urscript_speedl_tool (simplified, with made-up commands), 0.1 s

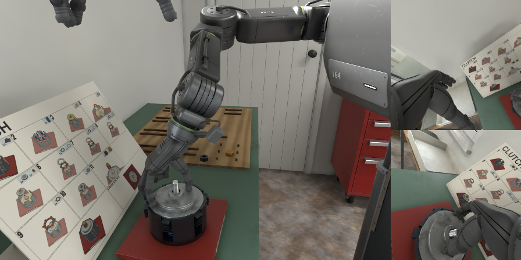R -60 314 433, 13 99 3, -94 14 -30, 62, tips 13 2 104, 20 77 106, 5 77 105, -8 34 55, -17 32 49. L -77 -10 299, 0 100 0, 100 0 5, 81, tips 13 10 103, 18 -89 104, 3 -90 105, -11 -90 102, -24 -88 86. Base. Camera 410, -1 38 92, 100 3 0

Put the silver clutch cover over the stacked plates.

right: speedl(in_tool([0.001, -0.006, -0.046, 0.00, 0.00, 0.00]), a=5)
right: rq_move(58)
right: set_thumb([0.000, 0.000, 0.000])
right: set_index([0.000, 0.000, 0.000])
right: set_middle([0.000, 0.000, 0.000])
right: set_ring([0.000, 0.000, 0.000])
right: set_little([0.000, 0.005, 0.009])
left: speedl(in_tool([0.000, 0.000, 0.000, 0.00, 0.00, 0.00]), a=5)
left: rq_move(0)
left: set_thumb([0.000, 0.000, 0.000])
left: set_index([0.000, 0.000, 0.000])
left: set_middle([0.000, 0.000, 0.000])
left: set_ring([0.000, 0.000, 0.000])
left: set_little([0.000, 0.000, 0.000])
set_base([0.000, 0.000, 0.00])
